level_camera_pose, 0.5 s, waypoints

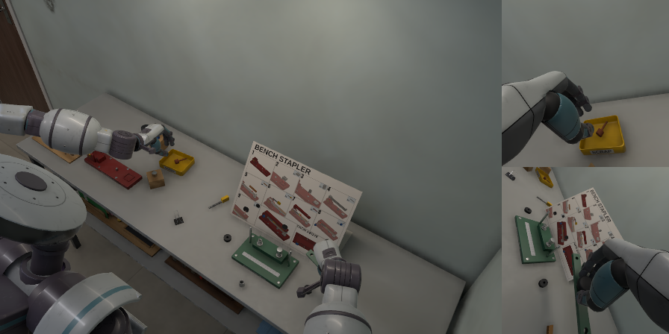R 243 1061 640, 26 95 14, -12 -11 99, 28, tips 23 33 153, 34 82 154, 9 81 154. L -318 1120 1226, 30 91 28, -19 34 -92, 25, tips 21 -35 153, 34 -81 155, 9 -81 155. Base. Camera 1250, 1 71 71, 100 -1 0
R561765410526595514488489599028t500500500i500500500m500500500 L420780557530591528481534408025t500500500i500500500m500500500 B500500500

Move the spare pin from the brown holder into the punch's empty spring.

R561765410527595514488489599013t502531490i498484495m499486495 L409782539501600502450503414025m500499500
